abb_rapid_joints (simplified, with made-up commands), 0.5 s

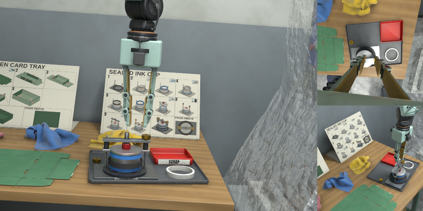R joints 41 43 89 0 48 143, 674 -561 178, 0 0 -100, -7 -100 0, 38. Torso joints 143. Camera -554 -596 451, 98 -2 -18, -1 -100 7
MoveAbsJ [41.1,42.8,89.3,0.2,47.8,142.9], v10, fine, tool0;
g_MoveTo 37.9;
Set_torso [142.8];

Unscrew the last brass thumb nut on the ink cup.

MoveAbsJ [43.0,43.8,87.7,-0.8,48.5,167.6], v80, fine, tool0;
